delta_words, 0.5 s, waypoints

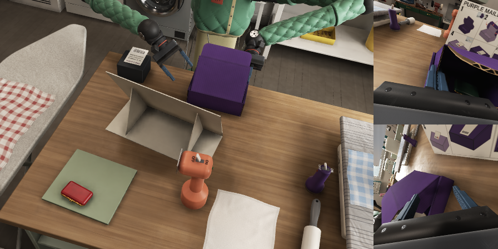R 67 936 1108, 68 57 -46, -73 61 -33, 84. L 342 954 1104, -22 34 -92, -98 -4 22, 2. Base. Camera 1060, 7 75 66, 100 -9 0

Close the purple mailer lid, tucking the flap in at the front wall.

R right 50 down 21 near 60 tipaway 9 ccw 15 tipright 11 L down 1 tipaway 0 close 2 B500500500
